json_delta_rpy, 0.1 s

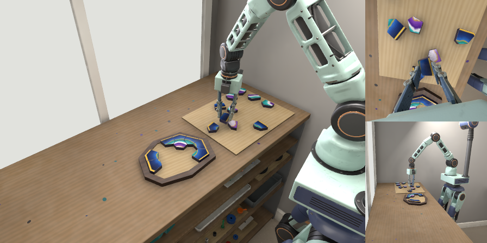R 472 -139 80, 0 0 -100, -97 -24 0, 35. Base. Camera 41 708 754, 49 -63 -61, -79 -61 -1

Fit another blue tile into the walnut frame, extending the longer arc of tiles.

{"arm": {"position": {"x": -0.7, "y": 26.5, "z": 0.3}, "rotation": {"roll": -0.1, "pitch": 0.0, "yaw": -2.6}, "grip": 0.21}}
